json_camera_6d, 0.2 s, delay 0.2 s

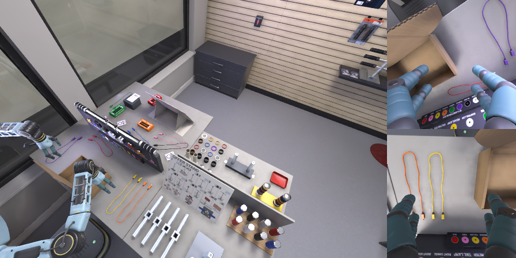R -532 320 950, -3 62 78, -87 -41 29, 112, tips 19 -66 131, 19 66 131, -19 67 131, -19 -66 131. L -868 137 1019, -2 62 79, -46 -70 54, 70, tips 19 41 131, 19 -45 131, -19 -43 131, -19 43 131. Base. Camera 1930, 3 -62 -79
{"right": {"position": [-0.532, 0.320, 0.950], "rotation": [-0.501, 0.670, -0.547, -0.865, -0.409, 0.291], "gripper": 0.112, "thumb": [0.019, -0.066, 0.131], "index": [0.019, 0.066, 0.131], "middle": [-0.019, 0.067, 0.131], "ring": [-0.019, -0.066, 0.131]}, "left": {"position": [-0.868, 0.137, 1.019], "rotation": [-0.886, 0.351, -0.303, -0.463, -0.704, 0.538], "gripper": 0.070, "thumb": [0.019, 0.041, 0.131], "index": [0.019, -0.045, 0.131], "middle": [-0.019, -0.043, 0.131], "ring": [-0.019, 0.043, 0.131]}, "base": [0.000, 0.000, 0.000]}

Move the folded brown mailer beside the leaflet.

{"right": {"position": [-0.532, 0.320, 0.950], "rotation": [-0.501, 0.671, -0.547, -0.865, -0.408, 0.291], "gripper": 0.112, "thumb": [0.019, -0.066, 0.131], "index": [0.019, 0.066, 0.131], "middle": [-0.019, 0.066, 0.131], "ring": [-0.019, -0.066, 0.131]}, "left": {"position": [-0.895, 0.137, 0.975], "rotation": [-0.997, -0.070, 0.014, 0.064, -0.787, 0.613], "gripper": 0.035, "thumb": [0.019, 0.022, 0.131], "index": [0.019, -0.026, 0.131], "middle": [-0.019, -0.024, 0.131], "ring": [-0.019, 0.024, 0.131]}, "base": [0.000, 0.000, 0.000]}
